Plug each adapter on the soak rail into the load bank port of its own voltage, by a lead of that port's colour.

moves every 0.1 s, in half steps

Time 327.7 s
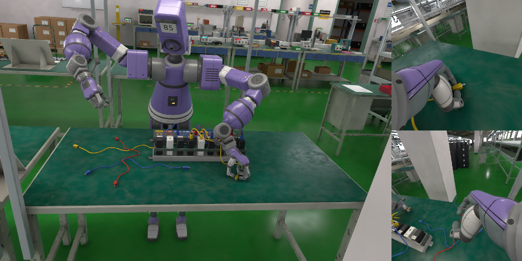C524 R414606540562577512515503401009t517530607i518564608m506544574r490540566e367536623 L557674519492597477406500535006t517468606i518438608m507456574r490460566e580584582

Li500505500
Li501505500
Lt500499500i501505500
Lt500500499i500503498
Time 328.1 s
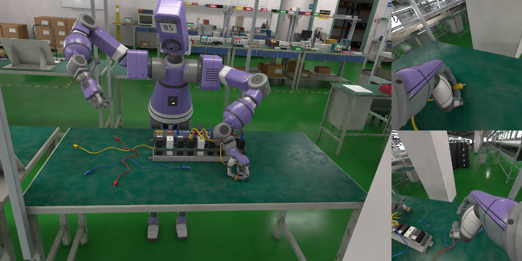C524 R414606540562577512515503401009t517530607i518564608m506544574r490540566e367536623 L557674519492597477406501535003t517467606i519442608m507456574r490460566e580584582

Lt501492496i501508495m500500498r500500498
Lt502485491i503514490m500500497r500500497
Lt502485492m500500497
Lt501490495i502510494m500500497r500500497
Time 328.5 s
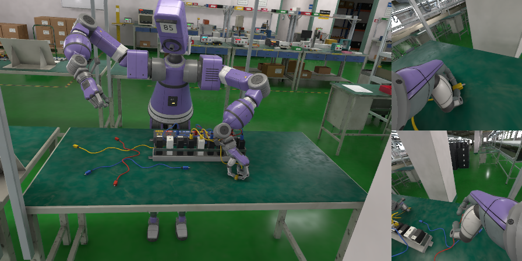C524 R414606540562577512515503401009t517530607i518564608m506544574r490540566e367536623 L557674519492597477406501535002t518466606i519443607m507456571r490460563e580584582

Lt501494497i501506496m500500497r500500497
Lm500500497
Lm500500497r500500497
Lm500500497
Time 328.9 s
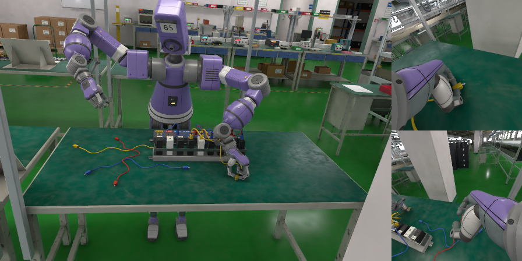C524 R414606540562577512515503401009t517530607i518564608m506544574r490540566e367536623 L557674519492597477406501535002t518466605i518442607m507456567r490460559e580584582

hold
Lt500492497i501509496m500500497r500499498
hold
hold
L500484500t501492496m500499499r500499499
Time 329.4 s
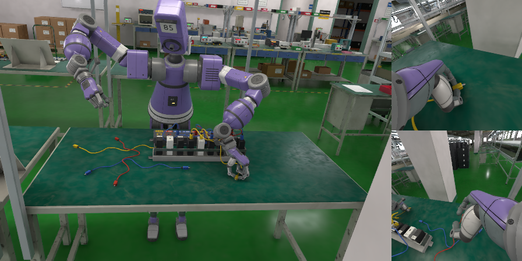C524 R414606540562577512515503401009t517530607i518564608m506544574r490540566e367536623 L557674519492597477406501535002t518466606i518443608m507456564r490459557e580584582

L500464500
L500440500502502499500
L498422501501504497500
L496408501499508496500
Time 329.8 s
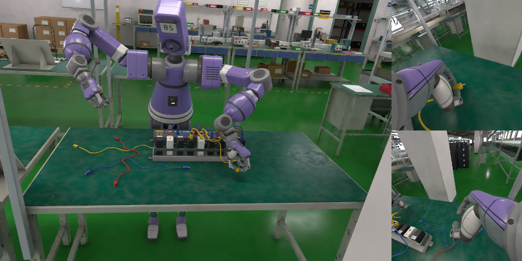C524 R414606540562577512515503401009t517530607i518564608m506544574r490540566e367536623 L557662519492597477407501537002t518466606i518443608m507455563r490458556e583577585

L494400499500512493500e516456525
L494398499501518490500i502509495r500499499
L494402499498522487500t501490495i502510494
L490410499499526484500t501492496i502509495
